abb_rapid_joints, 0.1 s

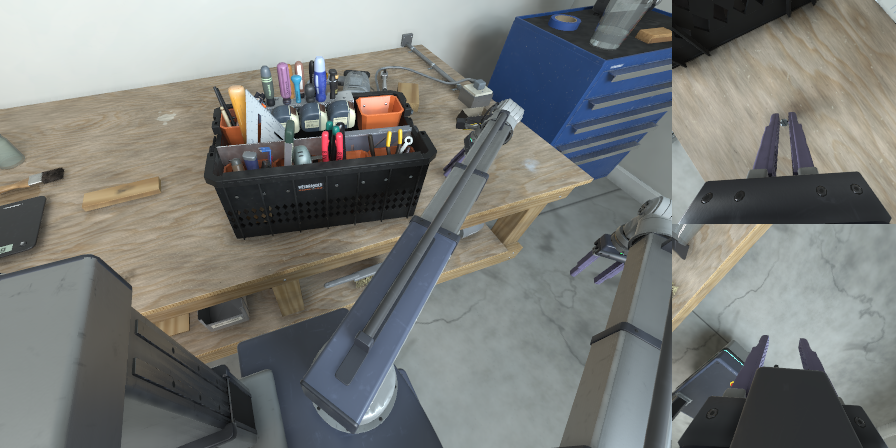R joints -30 174 206 0 -90 -16, 725 221 10, 0 0 -100, 72 -69 0, 44. L joints 36 172 197 -22 -100 -68, 588 671 30, -35 20 -91, 50 87 0, 13. Torso joints 379. Camera -14 73 704, 21 59 -78, 94 -33 0
T_ROB_R: MoveAbsJ [-30.1,173.6,205.5,-0.2,-90.0,-16.0], vmax, fine, tool0;
T_ROB_R: g_MoveTo 44.0;
T_ROB_L: MoveAbsJ [36.1,172.2,196.7,-22.1,-99.6,-67.7], vmax, fine, tool0;
T_ROB_L: g_MoveTo 12.6;
Set_torso [379.4];

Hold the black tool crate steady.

T_ROB_L: MoveAbsJ [36.0,171.8,196.4,-22.2,-99.4,-67.6], vmax, fine, tool0;
T_ROB_L: g_MoveTo 9.0;
